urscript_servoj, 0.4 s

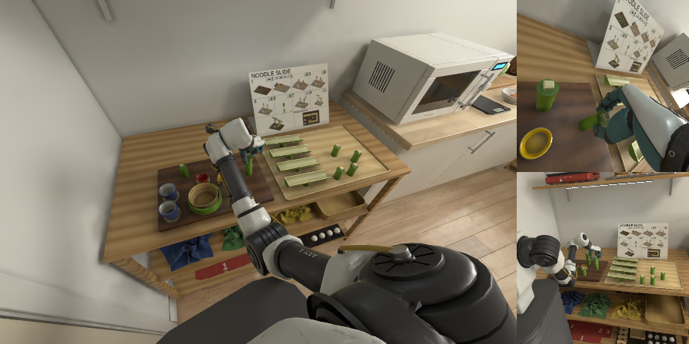R joints 33 -5 85 -32 -90 45, 572 -275 912, 2 1 -100, 63 -78 0, 24, tips 15 25 124, 24 64 126, 6 65 125, -10 43 56, -22 42 51. Torso joints 352. Base. Head -29 47. Camera 78 -41 1451, 57 -33 -75, -48 -88 2
servoj([0.5804, -0.0842, 1.4774, -0.5617, -1.5677, 0.7915])
rq_move(190)
set_thumb([0.015, 0.025, 0.124])
set_index([0.024, 0.064, 0.126])
set_middle([0.006, 0.065, 0.125])
set_ring([-0.010, 0.043, 0.056])
set_little([-0.022, 0.042, 0.051])
set_torso([0.352])
set_base([0.000, 0.000, 0.0000])
set_head([-0.4995, 0.8192])

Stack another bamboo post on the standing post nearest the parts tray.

servoj([0.5800, -0.0839, 1.4764, -0.5610, -1.5676, 0.7915])
rq_move(163)
set_thumb([0.015, 0.019, 0.125])
set_index([0.024, 0.070, 0.126])
set_middle([0.006, 0.071, 0.125])
set_ring([-0.010, 0.044, 0.055])
set_little([-0.021, 0.041, 0.051])
set_base([0.000, 0.000, 0.0001])
